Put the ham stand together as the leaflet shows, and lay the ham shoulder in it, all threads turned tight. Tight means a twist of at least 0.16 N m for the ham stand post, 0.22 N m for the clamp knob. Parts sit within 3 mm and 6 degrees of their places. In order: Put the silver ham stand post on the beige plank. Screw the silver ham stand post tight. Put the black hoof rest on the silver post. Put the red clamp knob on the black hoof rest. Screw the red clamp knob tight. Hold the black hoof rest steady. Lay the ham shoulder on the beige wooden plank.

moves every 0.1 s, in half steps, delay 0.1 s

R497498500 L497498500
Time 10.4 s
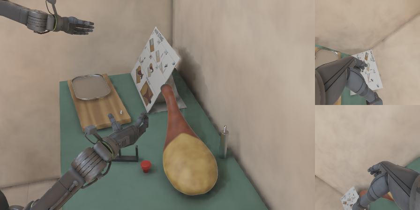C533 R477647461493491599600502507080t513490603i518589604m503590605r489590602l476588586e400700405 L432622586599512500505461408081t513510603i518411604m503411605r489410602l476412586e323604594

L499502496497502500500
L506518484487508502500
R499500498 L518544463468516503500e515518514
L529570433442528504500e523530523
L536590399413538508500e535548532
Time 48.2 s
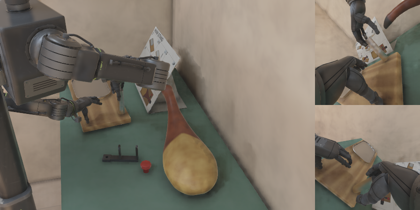C533 R454695574500600500464500593057t512505604i518573605m504577605r491581602l477576591e496628489 L428715570529586542452551429081t514509604i518411604m503410605r490410602l476412586e336659522

R562502525m498491500r499493500e501484509
R517502527m499491500r500499500l499503499e487490524
R464500528i498490501m500497500r501501500
R450500523m500501500r501502500
Ri500499500 Lt503516493
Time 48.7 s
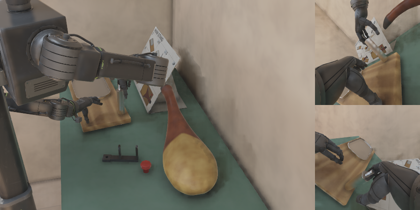C533 R459695579500600499465501594054t512505604i518573605m503572605r489573602l477573592e495626492 L429715570529586542451551429081t512509603i518411604m503410605r490410602l476412586e336659522

R489500505i500501500 Lt503516493
Ri500502500
hold
Lt503516493
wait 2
R471502476 Lt503516493
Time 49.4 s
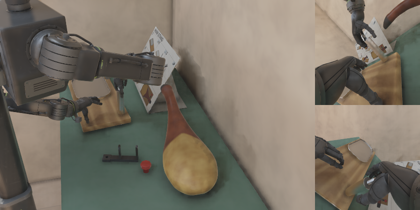C533 R457695581500600500465500594056t512505604i517573605m503574605r490574602l477574592e493627495 L428715570529586542451551429081t512509604i518411604m503410605r490410602l476412586e337659522

R447502457
R454502445
R485500452
R520500476
R540502498l501499500 Lt503515493
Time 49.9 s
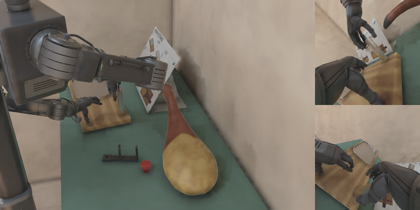C533 R450695573501600500465500594056t512505604i517573605m503574605r490574602l476577591e495629490 L428715570529586542451551429081t513509604i518411604m503410605r490410602l476412586e337659522

R559504510
R568502516l500497501
R571502521m500497500r498492501e506482505
R561502523m499491500r499493501e501484509
R521502522i498492501m499491500r500498500e491492519
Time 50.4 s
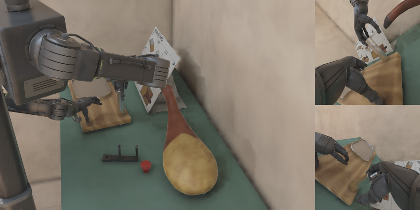C533 R459696576500600500464500593062t512505604i520580605m504580605r490575602l478573592e497626490 L428715570529586542452551429081t514509604i518411604m503410605r490410602l476412586e336659522

R471500518i498490501m500497500r500501500 Lt502515494
R424500497i499494500m500501500 Lt503514494
R408500474i500496500m500502500 Lt504513495
R437500459i500499500
R477500457i501502500
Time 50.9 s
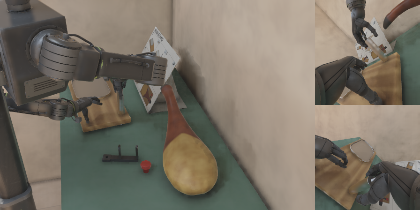C533 R454696577501600499465501594054t512505604i517571605m503573605r489574602l478574592e494627493 L428715570529586542451551429081t512509604i518411604m503410605r490410602l476412586e336659522

R518500477
R542502497l501499500
R559502510i500501500r500498500l501496501 Lt503513494
R568502516i500501500r499494500e508482501 Lt502513494
R571502521r499491500l499499500e506480505
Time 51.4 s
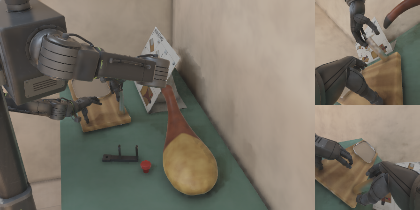C533 R454695574500600500464501593057t512505604i518573605m504577605r490581602l478576591e496627490 L428715570529586542451551429081t514508604i518411604m503410605r490410602l476412586e336659522

R563502524m498491500r500493500 Lt501515494
R522502524m499491499r500499500l499503499 Lt501514494
R471502518i498490501m500497500r500501500 Lt502513495
R424500497i499493500m501500500r500502500
R409500476m500502500
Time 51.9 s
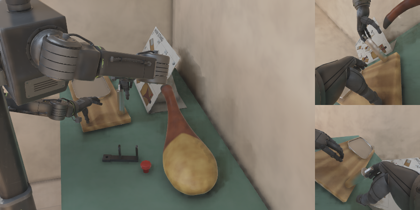C533 R462696578500600499465501594055t512505604i518574605m503572605r489572602l478572592e495625493 L429715570529586542451551429081t512509604i518411604m503410605r490410602l476412586e336659522

R437500459i500498500
R478500459i500502500 Lt503513494
R518500477i500503500 Lt503514494
R542502497e514484492
R557502508l501497501e512480499
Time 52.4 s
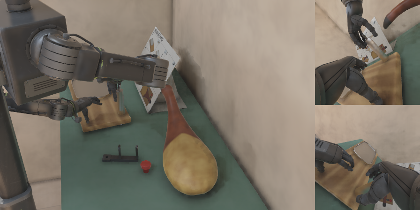C533 R451696573500600500464500593055t512505604i517572605m503574605r489575602l476578591e496627491 L428715570529586542451551429081t513509604i518411604m503410605r490410602l476412586e336659522

R568502516r499495501e508480501 Lt502512495
R571502521m500497500r499492501e505484504
R563502524m499491500r500493500e500488507 Lt501513494
R523502523m499491500r500499500e492496516
R471502518i498490501m500497500r500501500e481504521
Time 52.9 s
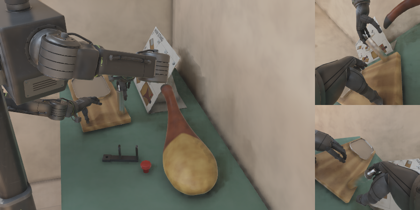C533 R462696577500600499464501593060t512505604i519581604m504575605r489573602l477574592e497624492 L428715570529586542451551429081t514508604i518411604m503410605r490410602l476412586e337659522

R424500497m500501500e482512515
R408500474i500498500m500502500e488518501 Lt504512495
R436500457i501500500e506516484
R477500457i501502500
R518500477 Lt503512495
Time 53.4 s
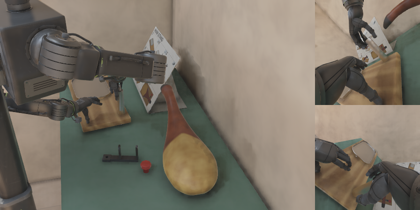C533 R451696575501600500465501594054t512505604i517571605m503573605r489573602l477574592e495626493 L428715570529586542451551429081t513508604i518411604m503410605r490410602l476412586e337659522

R540502498l501499500
R559502510l501496501 Lt503511496
R568502516r499495500 Lt502510496
R571502521r499491500l500499500
R563502524m498491500r500493500l499502499
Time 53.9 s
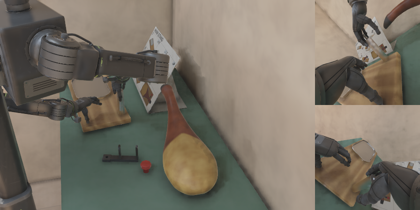C533 R457696574500600500464500593060t512505604i518574605m505581605r489578602l478573592e497624492 L428715570529586542452551429081t514508604i518411604m503410605r490410602l476412586e336659522

R522502524i497492501m499491500r500499500e490492517 Lt501511495
R471500518i498490501m500498500e480498524
R424500497i499494500r500502500e481506518
R408500474 Lt504510496
R436500457i500499500
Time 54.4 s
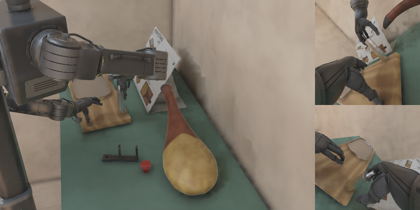C533 R458696578500600499465501594054t512505604i517572605m503572605r489573602l478572592e495623495 L429716570529586542451551429081t512508603i518411604m503410605r490410602l476412586e337659522

R479498456i501502500m500501500 Lt503509496
R518500477i501503500l500502499 Lt503509496
R542502497l501501500 Lt503508497
R557504508 Lt503507497
R560502516l500499501 Lt502506497
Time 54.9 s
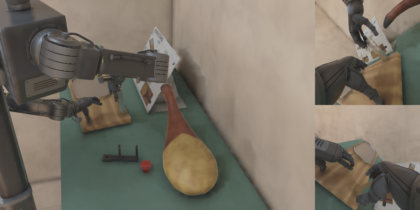C533 R452696573500600499464501593055t512505604i518573605m503573605r491578602l477578591e496624492 L428716570529586542452551429081t514508603i518411604m503410605r490410602l476412586e337659522

R535502532r499491501l500499500
R504502544m499491500r500493500e473496534
R489502537i498496500m499492500r500499500e473498531
Ri499498500m500498500 L499508498
R493498507r500502500
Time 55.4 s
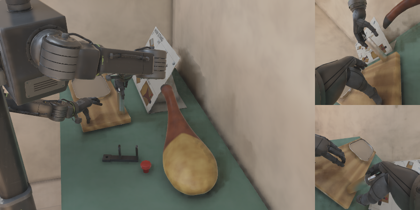C533 R458696579500600499465501594055t512505604i518574605m503573605r490572602l477575591e494623496 L428716570529586542451551429081t513507603i518411604m503410605r490410602l476412586e337659522

Rm500501500
Ri500501500m500501500
hold
hold
Rt500506500i500494500m500495500r500495500l500493501
R502498499i500494500
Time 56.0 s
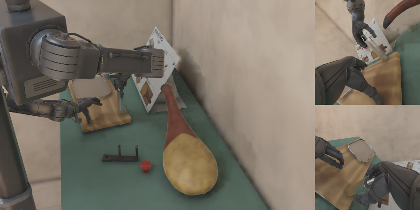C533 R457696581500600500465501594055t512505604i518574605m503573605r489574602l477576591e493622497 L428716570529586543451552429081t513507603i518411604m503410605r490410602l476412586e337659522

Ri500494500m500495500r500495500
Rt500505500i500495500m500495500r500495500l500496500
R499500498t500504500i500495500m500495500r500495500
R499502498t500504500i500495500m500495500r500495500l500497500
Rt500504500i500495500m500495500r500495500l499497500
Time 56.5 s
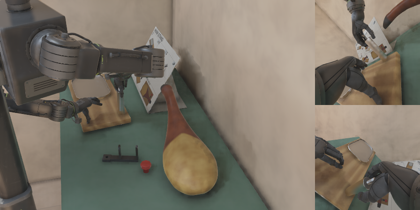C533 R457696581500600500465501594040t512513604i517565605m503565605r490566602l477567592e493622497 L428716570529586543452552429081t513507603i518411604m503410605r490410602l476412586e337659522

Rt500504500i500495500m500495500r500495500l499497500
Rt500504500i500496500m500495500r500495500l500497500
R500502500t500504500i500496500m500495500r500495500l500496500
Rt500504500i500501500m500495500r500495500l500496500
Rt500504500i500501500m501500500r500495500l500496500
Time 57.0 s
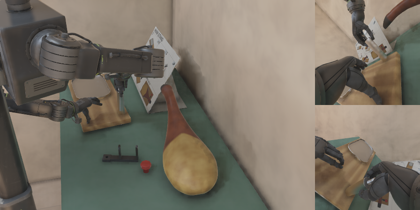C533 R457696581500600500465500594028t513518604i517559605m503558605r490559602l477563592e493623497 L428716570529586543452552429081t513507603i518411604m503410605r490410602l476412586e337659522

Rt500499500i500499500m500499500r500495500l500495500
Rt501512497i500492498m500496498r500497500l500494500
Rt502524492i500486496m500492497
Rt503532486i499482494m500490496
R499500498t502524492i499487497m500493498
